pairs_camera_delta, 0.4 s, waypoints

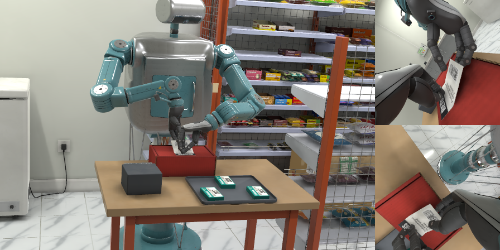R -27 58 2039, 34 77 -55, -18 62 76, 15, tips 15 32 124, 21 62 126, 4 62 126. L -16 96 1971, -35 93 -9, 91 36 22, 0, tips 11 -44 121, 20 -46 124, 3 -50 125. Base. Camera 1462, 7 -97 -24

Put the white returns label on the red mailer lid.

R: position x=-5 y=-3 z=+15 rotation rx=+0.1 ry=-0.1 rz=+0.0 thumb thumb_x=+0 thumb_y=+0 thumb_z=+0 index index_x=+0 index_y=+0 index_z=+0 middle middle_x=+0 middle_y=-1 middle_z=+0 | L: position x=+1 y=+4 z=+1 rotation rx=+0.1 ry=+0.0 rz=-0.4 grip=+1 thumb thumb_x=+7 thumb_y=-31 thumb_z=-16 index index_x=-1 index_y=+20 index_z=-12 middle middle_x=+2 middle_y=+13 middle_z=-8 | base forward=+0 left=+0 turn_left=+0.0
